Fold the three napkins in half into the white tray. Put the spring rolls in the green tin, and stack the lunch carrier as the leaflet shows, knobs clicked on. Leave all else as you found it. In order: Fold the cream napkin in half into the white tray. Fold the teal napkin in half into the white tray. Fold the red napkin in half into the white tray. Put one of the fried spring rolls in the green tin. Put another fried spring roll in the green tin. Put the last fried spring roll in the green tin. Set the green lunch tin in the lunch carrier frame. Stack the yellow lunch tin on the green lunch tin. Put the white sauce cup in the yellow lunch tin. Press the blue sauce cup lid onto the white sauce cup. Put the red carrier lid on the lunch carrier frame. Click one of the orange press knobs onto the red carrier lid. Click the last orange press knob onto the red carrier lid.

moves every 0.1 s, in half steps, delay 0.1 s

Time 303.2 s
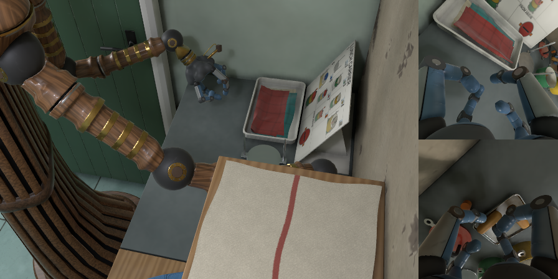C548 R557832444494600500400494507026t500480672i534500632m500526679r466500632e461730430 L494813582562574473564433463026t500519671i534500632m500473679r466500632e349772581

Lt500501501
Rt500502501
Rm500498500
Lt500500499
Rt500502501
Lt500499499
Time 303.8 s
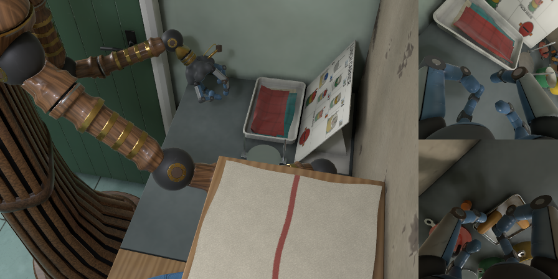C548 R557831444495600500400495507024t500482673i534500632m500525679r466500632e461731430 L494813582562574473564433463027t500520672i534500632m500473679r466500632e349772581

Rt500502501 Lt500500501
Rt500502501
Rt500502501
Rt500502501m500499500 Lt500500499
Rt500502501 Lt500501500
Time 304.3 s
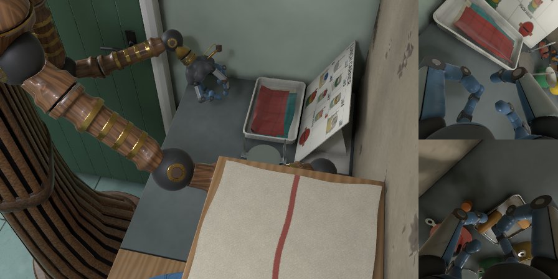C548 R557831444495600500400495507021t500484675i534500632m500525679r466500632e461731430 L494813582562574473564433463027t500520672i534500632m500473679r466500632e349772581

Rm500498500 Lt500500499
Rm500497499 Lt500499499
Rm500497499
R492502501 Lt500500501
R492494503 Lt500501502
R491486505 Lt500501501
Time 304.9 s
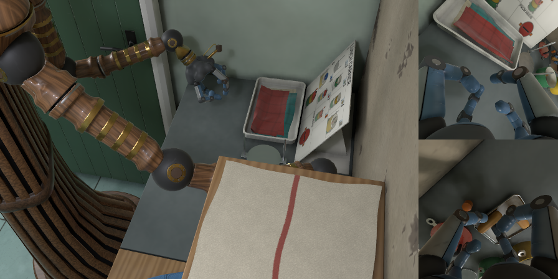C548 R557831444495600500400495507020t500485676i534500632m500525679r466500632e461731430 L494813582562574473564433463026t500519671i534500632m500473679r466500632e349772581

R491474505m500498500
R493466505
R493470505t500501500 Lt500500499
R492476503m500497499
R496486503 Lt500499499
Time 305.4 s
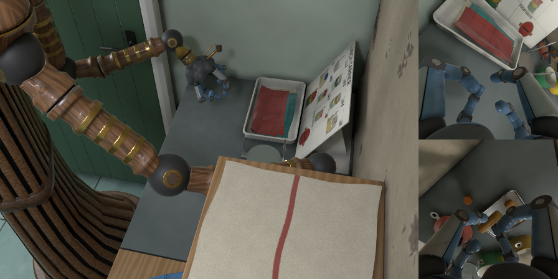C548 R556825445495600500400495507020t500485676i534500632m500524680r466500632e458732427 L494813582562574473564433463027t500520672i534500632m500473679r466500632e349772581

Lt500500501
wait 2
Lt500500499
Lt500501500
R496496503 Lt500500499
Lt500499499
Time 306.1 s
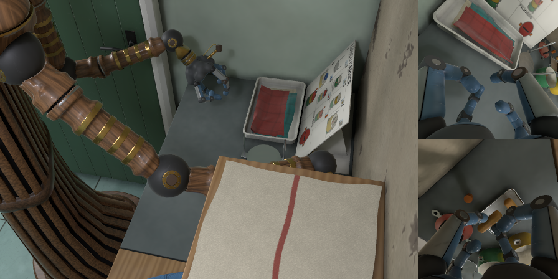C548 R556824445495600500400495507020t500485677i534500632m500524680r466500632e458732426 L494813582562574473564433463027t500520672i534500632m500473679r466500632e349772581

R496496503
Lt500500501
Lt500501502
Lt500501501
R493492505
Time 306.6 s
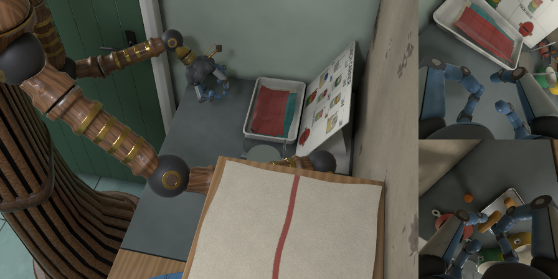C548 R556823445495600500400495507020t500485677i534500632m500524680r466500632e458732426 L494813582562574473564433463027t500520673i534500632m500473679r466500632e349772581

R487482510
R480472517500502498500 Lt500500499
R473464524
R466462531500502498500 Lt500499499
R461466537500502498500 Lt500500501
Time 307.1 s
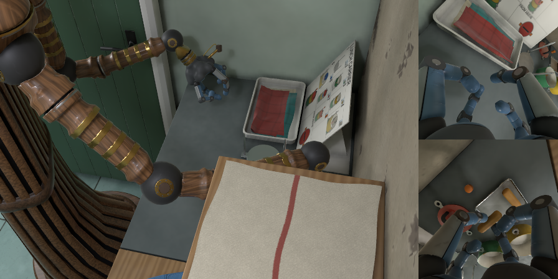C548 R551817449496600500400496508019t500485677i534500632m500524680r466500632e454736423 L494813582562574473564433463027t500520671i534500632m500473679r466500632e349772581

R457474544500502498500
R452484551e474522501
R445494558500502500500 Lt500500499
R442496564500502498500 Lt500501500
R438498567 Lt500500499
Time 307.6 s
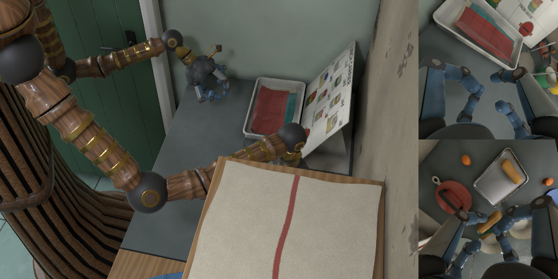C548 R539813463499600500400499510019t500485677i534500632m500524680r466500632e444744423 L494813582562574473564433463027t500520672i534500632m500473679r466500632e349772581

R438498567500502500500 Lt500499499
R440498562
R445500554 Lt500500501
R447512545 Lt500501502
R452532537500500500500 Lt500501501
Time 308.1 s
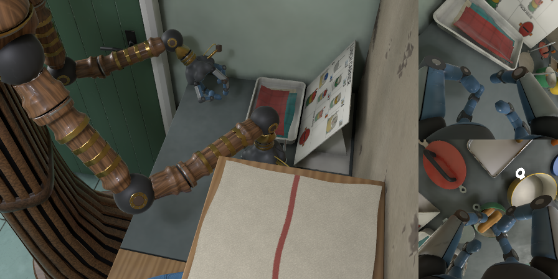C548 R523813479500600500401500511019t500485677i534500632m500524680r466500632e433753428 L494813582562574473564433463027t500520672i534500632m500473679r466500632e349772580

R463544525
R481546513
R492540503 Lt500500499
R496534501
R498522500 Lt500499499
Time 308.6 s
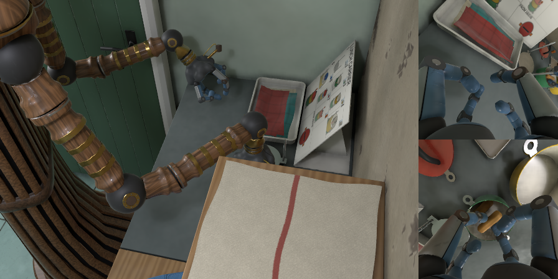C548 R517824484500600500401500511019t500485677i534500632m500524680r466500632e426758432 L494813582562574473564433463027t500520672i534500632m500473679r466500632e349772580

R498508500 Lt500500501
hold
hold
Rt500497500m500502500 Lt500500499
Rt500496501 Lt500501500
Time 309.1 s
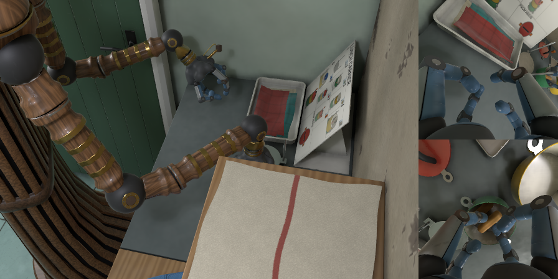C548 R517826484500600500401500511020t500485677i534500632m500524680r466500632e426758433 L494813582562574473564433463027t500520672i534500632m500473679r466500632e349772580

Lt500500499
Rt500496501 Lt500499499
Rt500496501m500500499
Lt500500501
Rt500496500 Lt500501502
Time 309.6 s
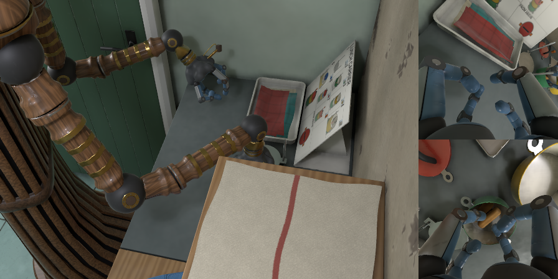C548 R517826484500600500401500511027t500479678i534500632m500525679r466500632e426758433 L494813582562574473564433463026t500519671i534500632m500473679r466500632e349772580

Rt500496500 Lt500501501
Rt500496500
Rt500496500
Lt500500499
Rt500498500
